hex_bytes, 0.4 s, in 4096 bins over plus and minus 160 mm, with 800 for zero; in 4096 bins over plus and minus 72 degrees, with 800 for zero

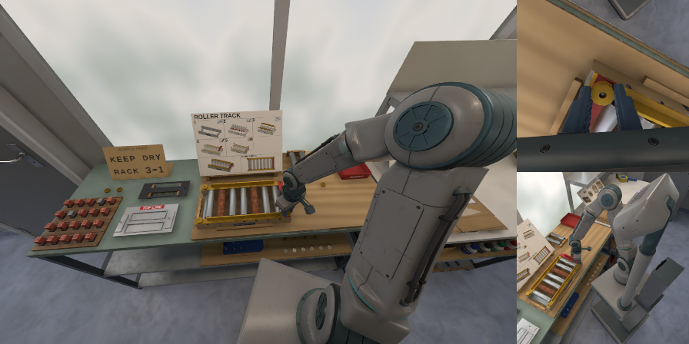R 119 635 352, 0 100 0, -80 0 -60, 23. Base. Head 18 48. Camera 732, 0 74 67, 100 0 0

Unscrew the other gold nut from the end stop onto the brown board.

8088067FE7FC7FC2A0D2E800800800800800
